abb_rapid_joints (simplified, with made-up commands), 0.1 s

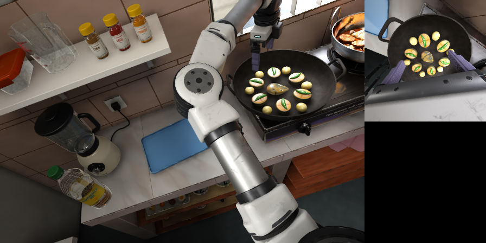R joints -18 111 92 71 69 95 -95, 806 -203 910, -1 0 -100, 65 -76 0, 109. Torso joints 486. Base. Camera 288 102 1382, 62 3 -78, -25 -94 -24
MoveAbsJ [-17.5,110.9,92.5,71.3,68.9,94.6,-94.9], v10, fine, tool0;
g_MoveTo 109.4;
Set_torso [486.1];
Set_base [0.0,0.0,0.0];

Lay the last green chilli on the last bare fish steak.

MoveAbsJ [-17.4,111.0,92.7,69.7,69.2,95.1,-93.5], v100, fine, tool0;
g_MoveTo 109.2;
